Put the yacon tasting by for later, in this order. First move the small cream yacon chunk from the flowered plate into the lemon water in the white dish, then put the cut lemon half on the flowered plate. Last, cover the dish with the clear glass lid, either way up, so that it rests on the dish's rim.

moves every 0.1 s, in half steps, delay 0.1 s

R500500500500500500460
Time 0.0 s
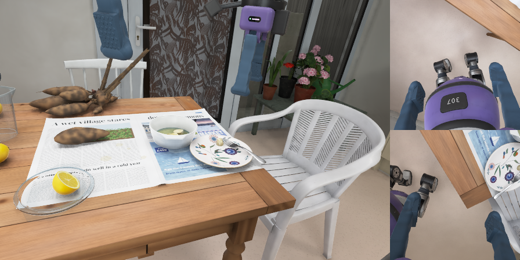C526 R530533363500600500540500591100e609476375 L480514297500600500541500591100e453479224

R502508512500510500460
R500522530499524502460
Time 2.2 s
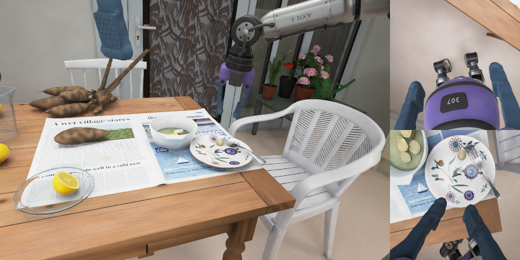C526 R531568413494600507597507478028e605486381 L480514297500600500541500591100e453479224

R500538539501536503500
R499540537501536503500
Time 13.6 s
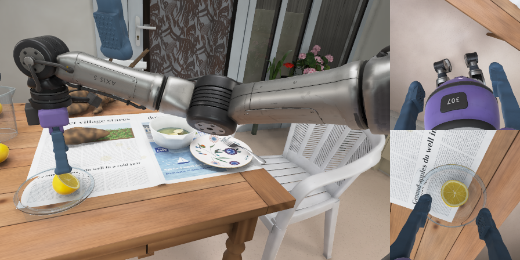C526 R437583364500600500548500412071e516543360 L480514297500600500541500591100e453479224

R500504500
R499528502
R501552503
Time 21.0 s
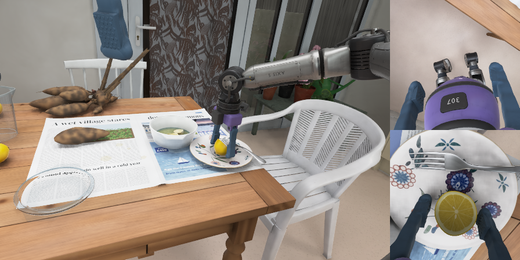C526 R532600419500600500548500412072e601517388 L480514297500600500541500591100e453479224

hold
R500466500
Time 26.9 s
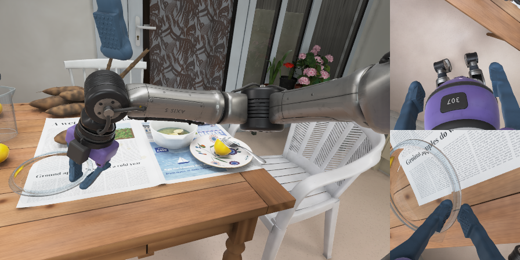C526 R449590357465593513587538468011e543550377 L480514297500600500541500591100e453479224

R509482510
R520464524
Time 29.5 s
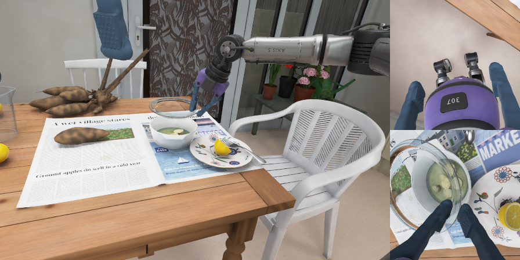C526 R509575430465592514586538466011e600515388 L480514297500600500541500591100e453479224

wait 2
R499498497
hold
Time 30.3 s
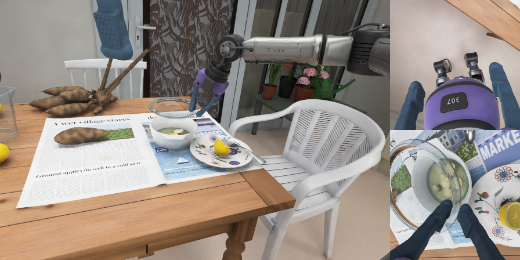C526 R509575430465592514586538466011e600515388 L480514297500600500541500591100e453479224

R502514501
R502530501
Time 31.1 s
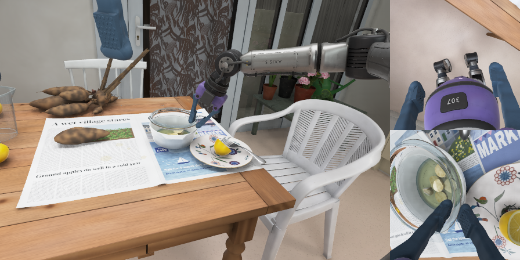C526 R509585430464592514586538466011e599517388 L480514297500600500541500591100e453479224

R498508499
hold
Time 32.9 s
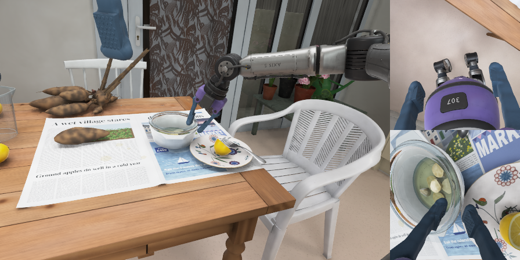C526 R509588430464592514586538466026e599518388 L480514297500600500541500591100e453479224

R505470498
R511454496
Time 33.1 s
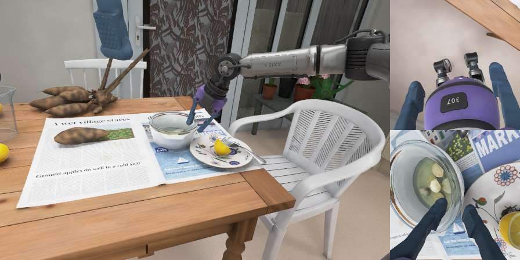C526 R510587430464592514586538466026e599518388 L480515297500600500541500591100e453479224

R520442493
R537436485
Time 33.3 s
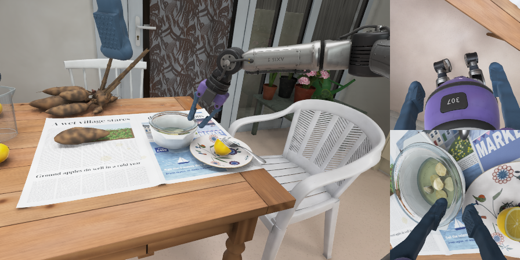C526 R511582430464592514586538466026e601515388 L480514297500600500541500591100e453479224

R553438479
R553450479
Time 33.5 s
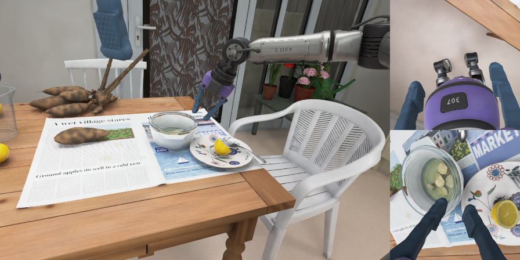C526 R514575428464592514586538466026e605509386 L480515297500600500541500591100e453479224

R542466483
R524482491
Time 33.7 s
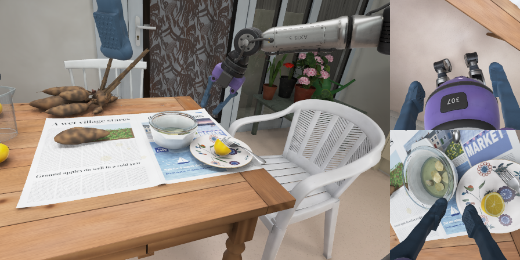C526 R520569426464592514586539466026e610501383 L480514297500600500541500591100e453479224

hold
hold
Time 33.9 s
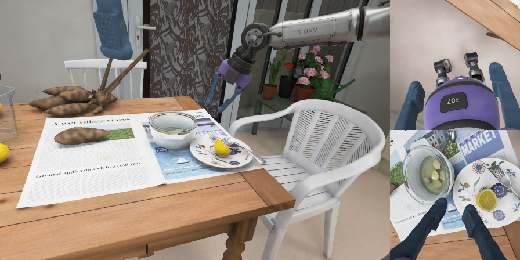C526 R523566425464592514586539466026e612497381 L480514297500600500541500591100e453479224

hold
hold
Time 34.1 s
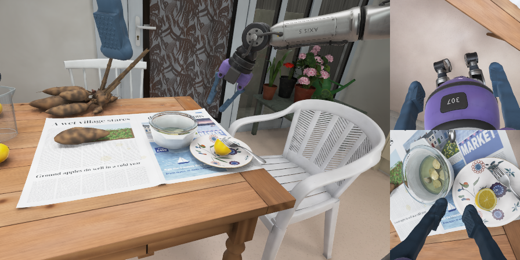C526 R523566425464592514586538466026e612497381 L480514297500600500541500591100e453479224

hold
hold
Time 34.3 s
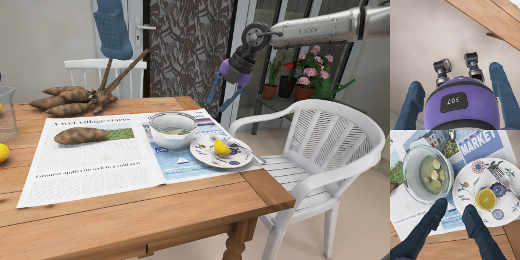C526 R523566425464592514586538466026e612497381 L480514297500600500541500591100e453479224

hold
hold
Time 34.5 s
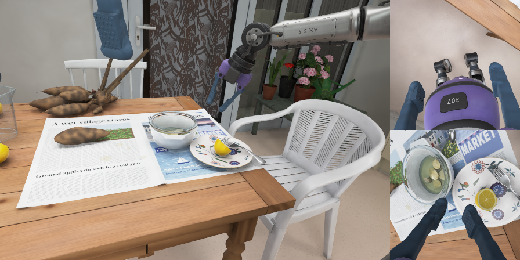C526 R523566425464592514586538466026e612497381 L480514297500600500541500591100e453479224

hold
hold
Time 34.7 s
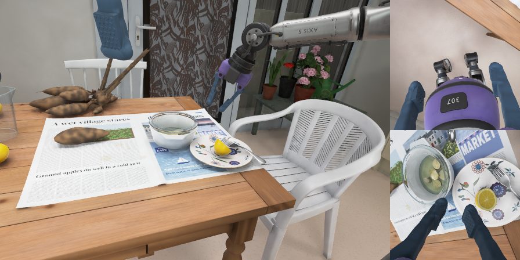C526 R523566425464592514586538466026e612497381 L480514297500600500541500591100e453479224

hold
hold
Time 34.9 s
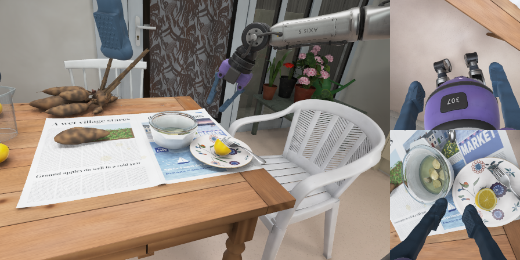C526 R523566425464592514586538466026e612497381 L480514297500600500541500591100e453479224

done
